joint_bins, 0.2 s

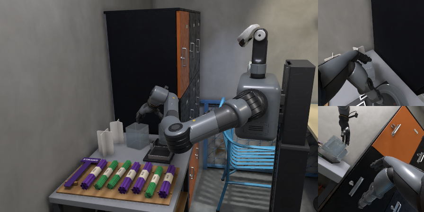R joints -20 102 -68 137 -89 -85 145, 292 -271 62, 78 1 -62, 62 0 78, 96, tips 17 -13 122, 29 106 123, 6 107 125, -18 107 121. L joints 57 51 -54 119 52 -63 83, 566 -20 165, -10 -48 -87, -99 10 6, 96, tips 17 17 120, 29 -106 124, 6 -111 123, -18 -111 119. Torso joints 607. Base. Camera 74 1252 663, 32 -90 -30, -95 -32 -4

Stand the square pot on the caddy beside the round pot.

128 128 128 128 128 128 128 255 128 128 128 128 128 128 128 128 128 128 128 128 137 120 131 92 156 144 84 255 128 128 128 128 128 128 128 128 128 128 128 128 128 128 128 128
